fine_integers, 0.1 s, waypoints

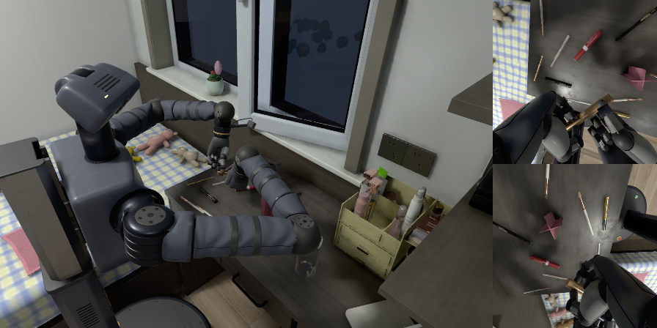R 482 60 170, 43 84 -34, -36 -19 -91, 3, tips 18 33 106, 18 58 108, 7 45 63, -10 43 56, -22 41 51. L 415 76 179, -50 -66 -56, -17 -57 81, 4, tips 17 -32 107, 18 -59 109, 6 -45 64, -10 -43 56, -22 -42 51. Base. Camera -37 -742 880, 46 68 -57, 83 -56 0
48187,5987,16987,-17994,6684,-1584,338,1793,3323,10625,1828,5825,10785,652,4499,6276,-996,4251,5589,-2164,4128,5109,41493,7648,17877,21590,-4813,-4877,441,1702,-3239,10736,1801,-5910,10909,643,-4451,6358,-981,-4283,5573,-2179,-4156,5110,0,0,0

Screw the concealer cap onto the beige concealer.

48125,5971,16985,-18020,6719,-1598,0,1806,3890,10373,1932,5186,10453,652,4501,6267,-952,4134,5701,-2089,4042,5180,41520,7586,17917,21506,-4682,-4945,4111,1302,-439,12536,1801,-9110,12709,443,-5951,11358,-981,-4283,5873,-2144,-4155,5111,1,0,-5
